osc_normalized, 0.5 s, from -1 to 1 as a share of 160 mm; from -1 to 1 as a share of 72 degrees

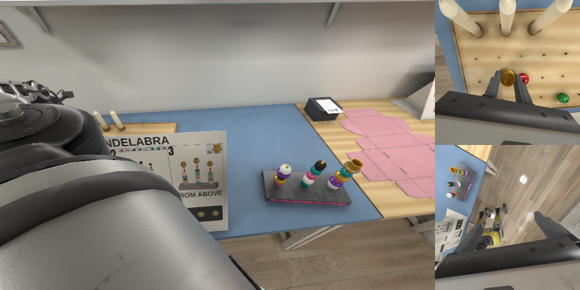R 346 -313 523, 0 0 -100, 0 -100 0, 110. L 54 754 77, 17 11 -98, 50 -86 0, 29. Base. Head 44 48. Camera 97 55 516, 48 47 -74, 70 -72 0

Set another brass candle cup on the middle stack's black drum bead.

[0.000, 0.000, 0.000, 0.000, 0.000, 0.000, -1.00, 0.420, -0.597, 0.201, 0.004, -0.004, -0.080, 0.66, 0.000, 0.000, 0.000, 0.000, 0.000]
